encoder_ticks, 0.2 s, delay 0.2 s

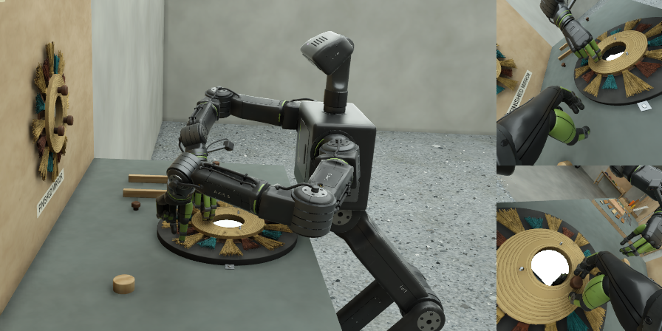R joints 94 25 -99 105 111 -50 -34, 369 44 901, 0 0 -100, -26 97 0, 34, tips 15 22 125, 24 71 126, 6 71 125, -10 40 66, -21 39 59. L joints 82 72 -76 103 115 -70 -47, 432 277 943, 0 0 -100, -26 96 0, 34, tips 15 -22 125, 24 -71 125, 6 -71 125, -10 -40 66, -21 -39 60. Torso joints 363. Base. Camera 382 1677 1580, -7 -95 -31, -100 6 6
3112,2333,925,3240,3312,1484,1660,34,15,22,125,24,71,126,6,71,125,-10,40,66,-21,39,59,2976,2864,1179,3223,3358,1256,1514,34,15,-22,125,24,-71,125,6,-71,125,-10,-40,66,-21,-39,60,363,0,0,2048

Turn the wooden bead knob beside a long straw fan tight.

3036,2172,1013,2984,3456,1098,1084,34,15,22,125,24,71,125,6,72,125,-10,40,66,-21,39,59,2971,2865,1177,3223,3357,1262,1511,34,15,-22,125,24,-71,125,6,-71,125,-10,-40,66,-21,-39,60,367,0,0,2048
